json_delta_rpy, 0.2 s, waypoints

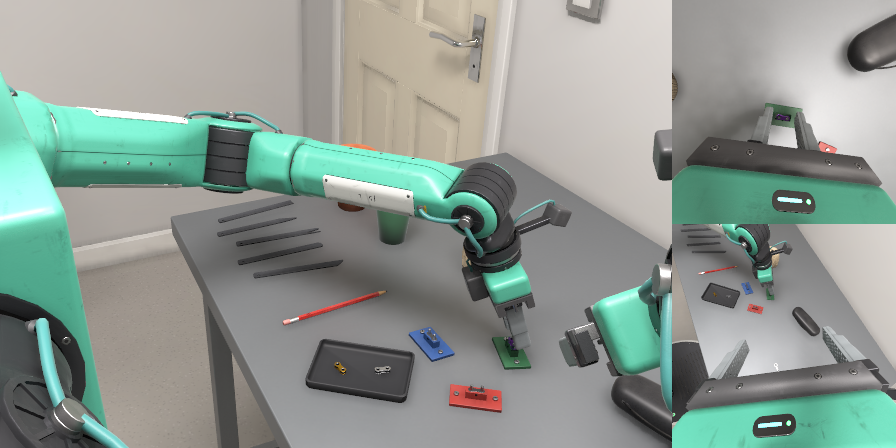R 531 -249 299, 50 57 -66, 87 -37 34, 110. L 696 36 42, 31 -14 -94, -41 -91 0, 33. Camera 115 -510 623, 42 76 -49, 88 -48 1

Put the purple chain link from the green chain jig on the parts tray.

{"right": {"position": {"x": -0.1, "y": 0.0, "z": 0.0}, "rotation": {"roll": 0.0, "pitch": -0.1, "yaw": 0.0}}, "left": {"position": {"x": 0.1, "y": -0.3, "z": -8.0}, "rotation": {"roll": -0.1, "pitch": 0.1, "yaw": 0.0}}}
